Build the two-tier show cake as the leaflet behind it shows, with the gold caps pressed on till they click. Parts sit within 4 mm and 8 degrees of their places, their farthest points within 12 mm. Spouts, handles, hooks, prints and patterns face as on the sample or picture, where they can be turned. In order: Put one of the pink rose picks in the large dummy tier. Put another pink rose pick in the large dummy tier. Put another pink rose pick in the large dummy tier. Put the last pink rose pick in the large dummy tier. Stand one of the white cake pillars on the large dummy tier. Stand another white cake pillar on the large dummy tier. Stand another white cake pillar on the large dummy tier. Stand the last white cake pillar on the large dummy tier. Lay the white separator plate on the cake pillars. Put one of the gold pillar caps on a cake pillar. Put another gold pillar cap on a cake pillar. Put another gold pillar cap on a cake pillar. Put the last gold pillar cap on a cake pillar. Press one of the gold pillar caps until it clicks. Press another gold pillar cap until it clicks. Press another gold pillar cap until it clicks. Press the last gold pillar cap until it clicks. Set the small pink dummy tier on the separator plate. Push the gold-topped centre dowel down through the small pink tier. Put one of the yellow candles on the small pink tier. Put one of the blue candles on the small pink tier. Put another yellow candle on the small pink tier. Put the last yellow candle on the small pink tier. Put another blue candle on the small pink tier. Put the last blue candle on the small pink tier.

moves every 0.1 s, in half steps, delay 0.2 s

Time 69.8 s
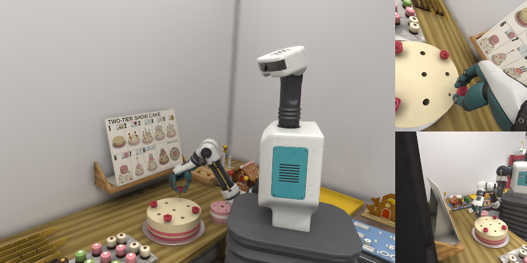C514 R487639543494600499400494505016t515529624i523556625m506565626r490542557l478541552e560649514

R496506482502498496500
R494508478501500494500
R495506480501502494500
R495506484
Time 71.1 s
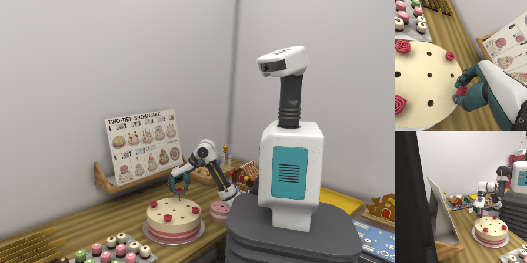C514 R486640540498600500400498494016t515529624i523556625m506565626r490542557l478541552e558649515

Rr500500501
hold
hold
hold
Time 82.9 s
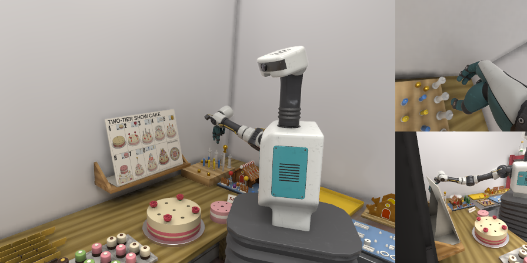C514 R534628687500600506485494599041t515519625i524575625m507575625r490541566l479539559e579595588

R510520487
hold
R510496487
hold
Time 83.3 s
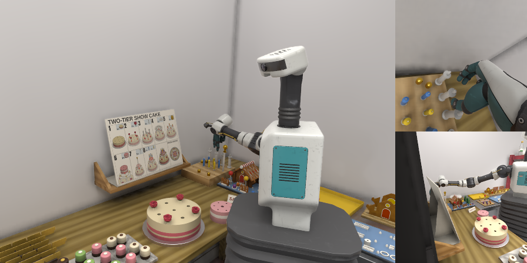C514 R534635687500600506487494599041t515519625i524575625m507575625r490541566l479539559e579598587

hold
R510526487t500505500i500495500m500495500
R510554487
R509566485t500505500i500495500m500495500
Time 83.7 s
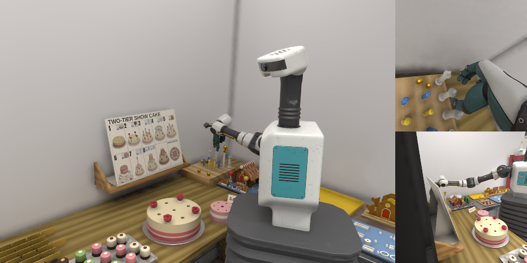C514 R534635687500600507487494599039t515520625i524574625m507574625r490541566l479539559e579598587

R510544487t500505500i500495500m500495500
R510520487t500504500i500495500m500495500
Rt499504500i500495500m500495500
Rt499505500i500495500m500495500
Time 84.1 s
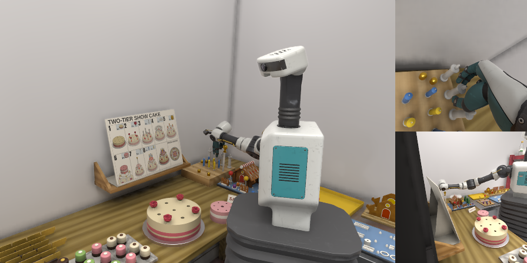C514 R534646687500600506487494599028t516525625i524568625m507568625r490541566l479539559e577602585

Rt500505500i500495500m500495500
Rt500505500i500495500m500494500
Rt500505500i500495500m500494500
Rt500505500i500495500m500494500
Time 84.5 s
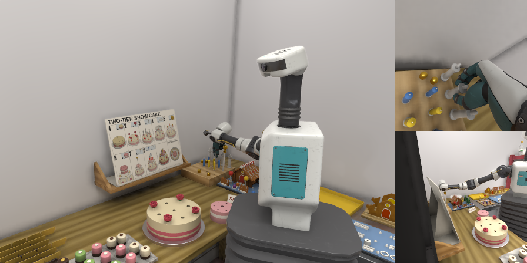C514 R534646687500600506487494599014t515532625i524561625m507561626r490541566l479539559e576602585

Rt500500499i500495500m500499500
Rt500502499i500498500m499498499
Rt501511496i499496498m499494497r500500499
Rt502520494i498494497m499491496r500500497l500500498
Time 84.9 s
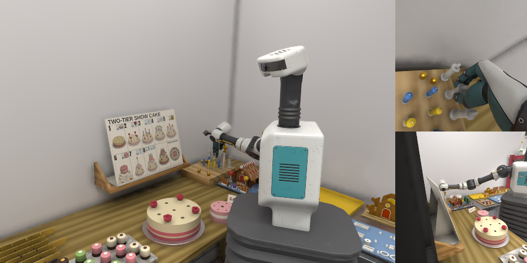C514 R534646687500600506487494599011t515532625i524557626m507558626r490541566l479539559e576602585

R510486487i498493497l501500497
R510468487r500500497
R510450487t501516495i499492497r500500497l501501497
R512440485
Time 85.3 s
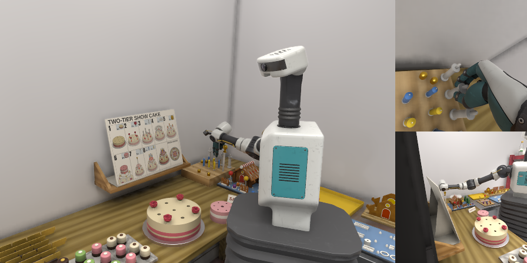C514 R533644687500600506487494599008t516535624i523558625m506558626r490541563l480539557e576602585

R509428485501498502500r500500497l500500498
R504410483501494502500r499500497l500500498
R491396475501490502500
R473392460500486500500r500501497l500501498
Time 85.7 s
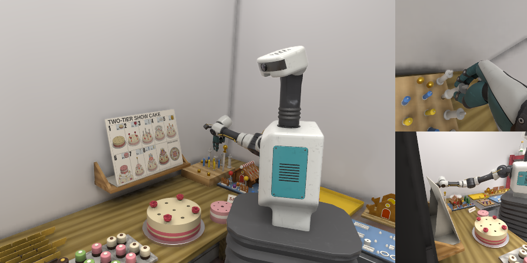C514 R533632687500600506485494599008t516535624i524557625m506558626r490541560l479539554e579597587

R455400446500482500500
R442412432501480502500
R434430423501478502500t500516495m500491496r499501499l500501499
R430442414501476502500t500517494i498492497r499501499
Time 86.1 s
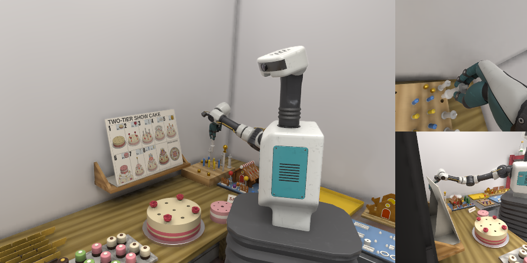C514 R526615681499600506476494597007t516535624i524557625m506558626r490541557l479540552e578593588

R432454408498474501500t500519493i498491496m500490495
R432462401498472501500t501520492i497490496m499489495r500501499l500501499
R433468398498470501500t501523491i497489496m499488494
R435474394501468502500
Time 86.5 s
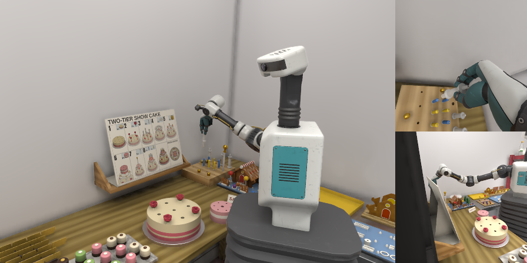C514 R512605666498600506461493592007t515535624i524557625m507558626r490542557l478541551e576593588

R439480390501466502500
R444486386500466500500t501522491
R449490383498464501500
R453494381498462501500
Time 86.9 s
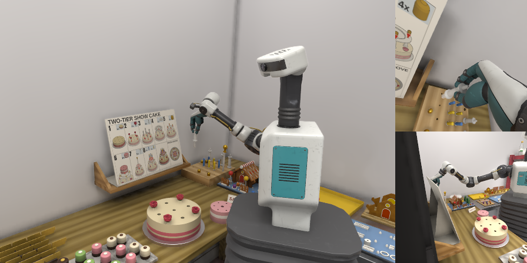C514 R499600647496600507443492582007t515535624i523557625m506558626r490543556l478542551e575595587

R459496380497458499500
R463498379497458499500
R468500379497456499500
R471504380500456500500
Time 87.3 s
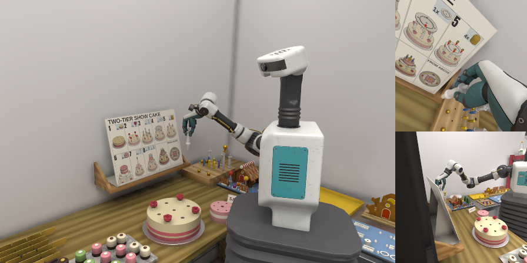C514 R491598625495600505424493565007t515535624i523557625m506558626r490543556l478542551e576598587

R474506382500456500500
R476506385498456501500
R480506388497456499500
R486508393497456499500
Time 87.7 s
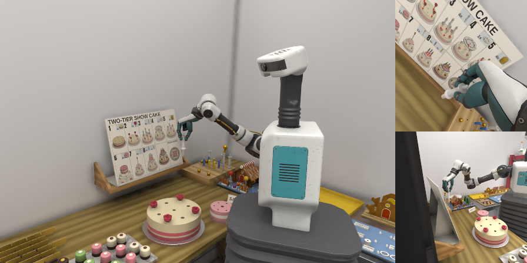C514 R486599601493600504408492538007t515535624i523557625m506558626r490543556l478542551e576601585

R489510394499456498500
R494512398499456498500
R495512397500456500500
R499512402500456500500
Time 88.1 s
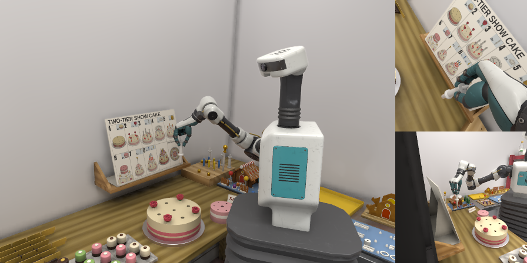C514 R485601582493600501401493511007t515535624i523557625m506558626r490543556l478542551e574604584

R500512404500456500500
R502514407499456498500
R504518408499456498500
R507518411499456498500
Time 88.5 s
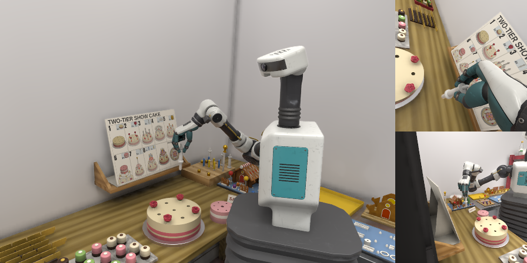C514 R486603567493600500401493486007t515535624i523557625m506558626r490543556l478542551e573607582

R509522412500456500500
R511522415500458500500
R514526416500458500500
R516530420499456498500
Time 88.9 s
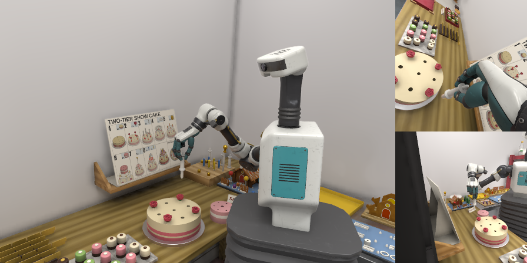C514 R489606551493600498409493459007t515535624i523557625m506558626r490543556l478542551e568614578

R515536425499456498500
R516540431499456498500
R514548439500456500500
R514556449500458500500
